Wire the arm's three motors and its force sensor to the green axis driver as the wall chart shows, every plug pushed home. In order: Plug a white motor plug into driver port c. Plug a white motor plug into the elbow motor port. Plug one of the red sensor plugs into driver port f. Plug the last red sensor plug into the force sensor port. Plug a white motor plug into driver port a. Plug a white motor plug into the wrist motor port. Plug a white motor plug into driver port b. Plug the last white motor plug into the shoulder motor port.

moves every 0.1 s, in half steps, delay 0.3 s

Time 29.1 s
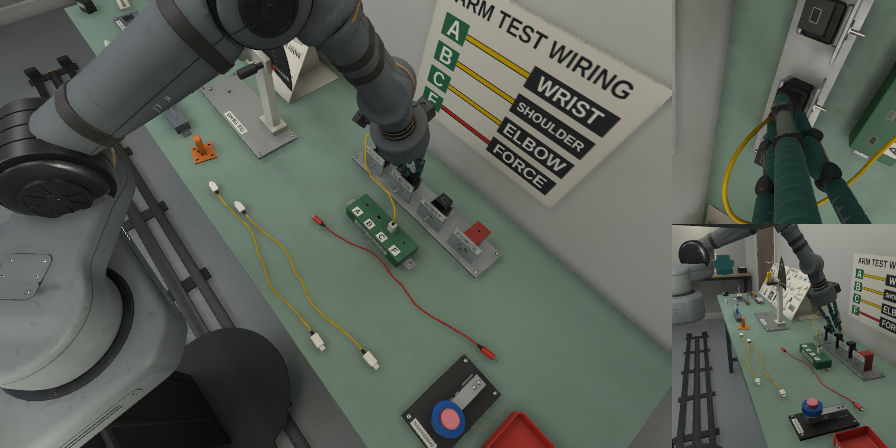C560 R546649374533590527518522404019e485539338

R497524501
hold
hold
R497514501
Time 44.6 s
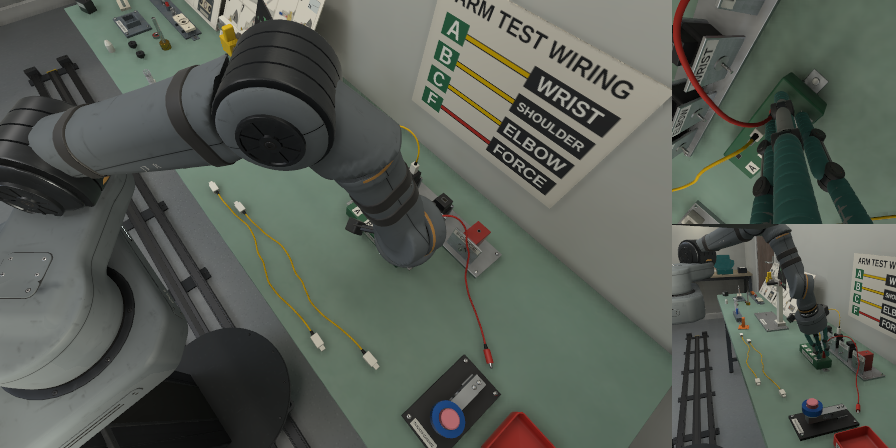C560 R540660332518590539548526416024e492545306

R496470494
R493458489
R495444485
R494436483
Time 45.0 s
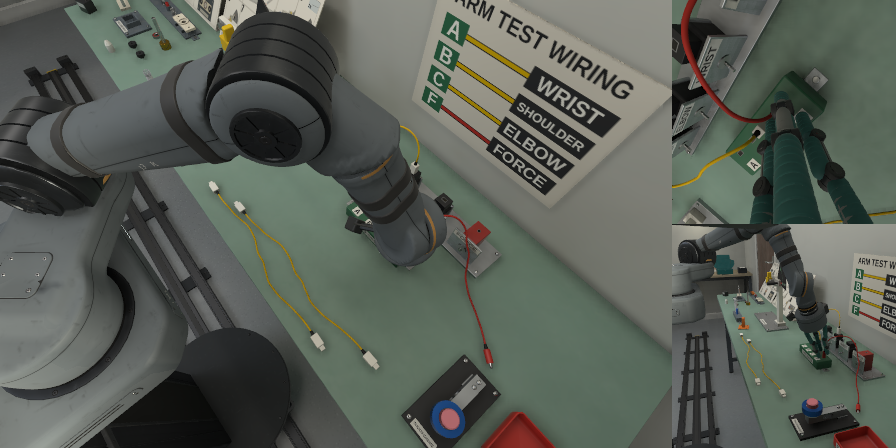C560 R539658332518590539548526416025e491544306

R491424479
R488412474
R485402471
R484398468
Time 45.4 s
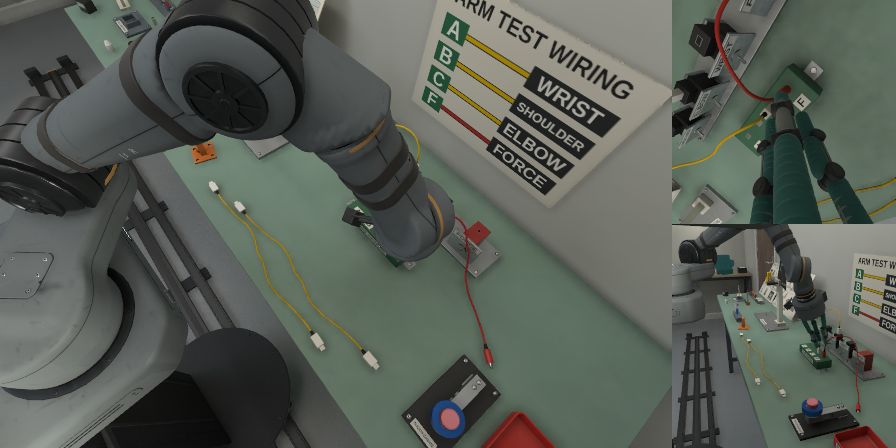C560 R538645328519590539548526416024e487535305

R486400469
R488402468
R498414465494496504500
R513434460485492505500
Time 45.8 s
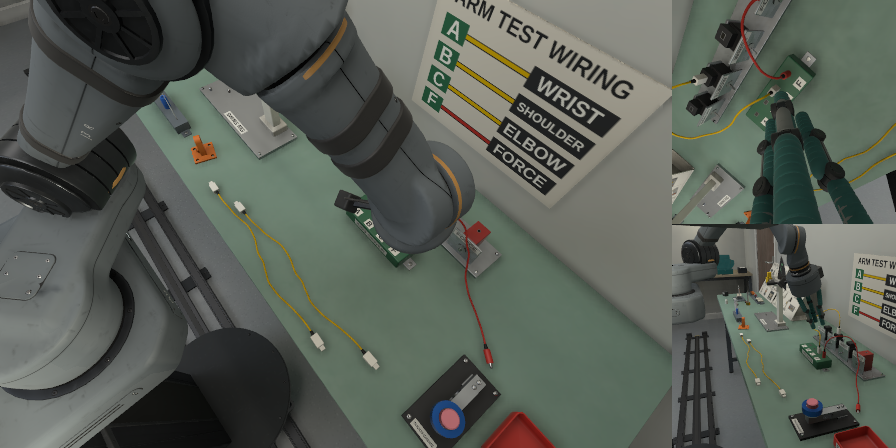C560 R535624322519590539548526416024e478521303

R538464454474486507500
R558492447465482508500
R567522446458480510500
R565544451456480509500
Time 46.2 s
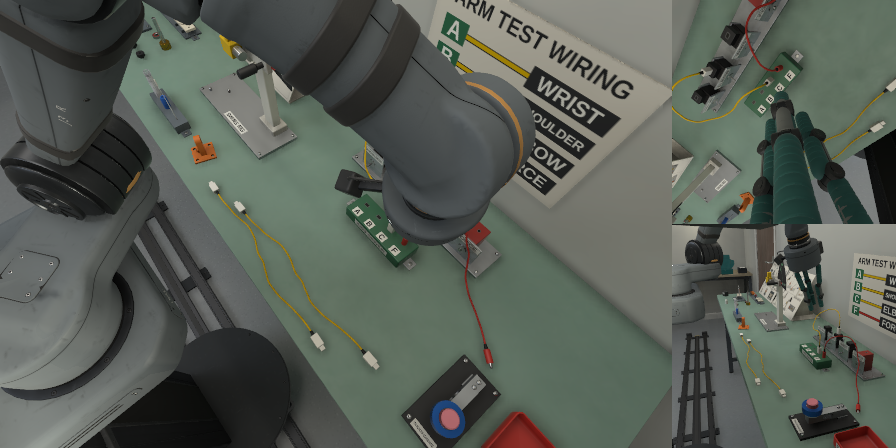C560 R536608314516593532551520416024e472512302

R560560458457480507500
R557570461457478506536
R557574461457478506500
R557574461455478507500
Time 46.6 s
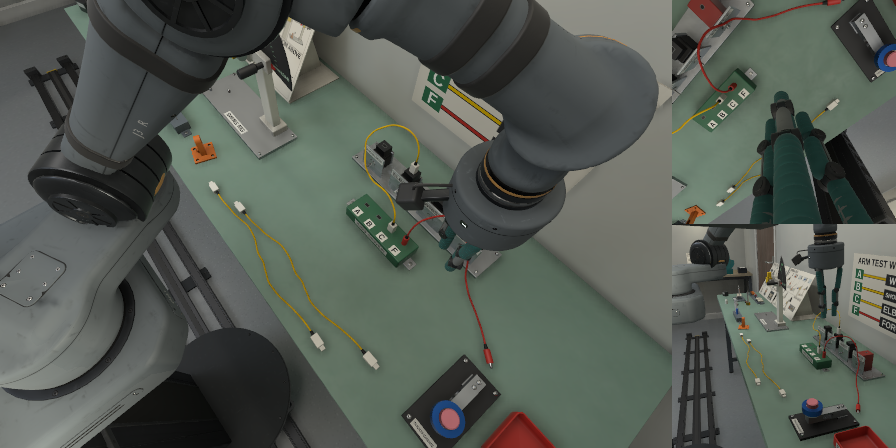C560 R549613303506600505563500422024e487518304

R552576462455478507500e563588538
R545580464457478506500
R539584463457478506500
R535584464456478505500
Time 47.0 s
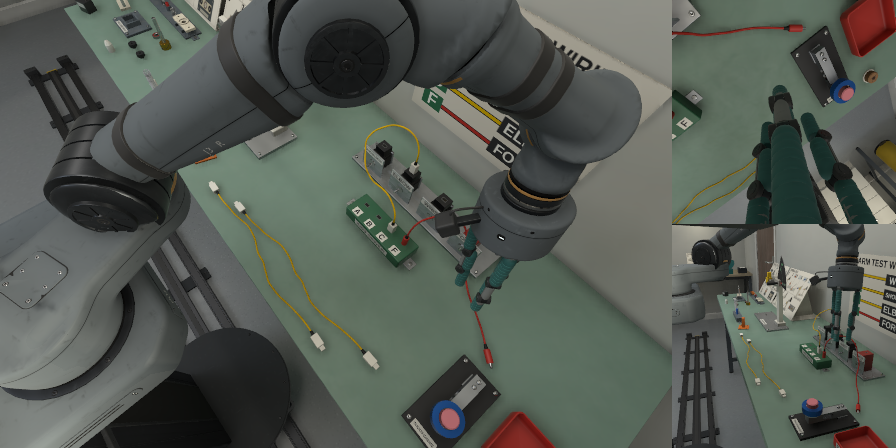C560 R561629295501596474575482436042e504531310

R533586463456478505500
R529584468459480506500
R522578476471484504500
R514568484480488501500
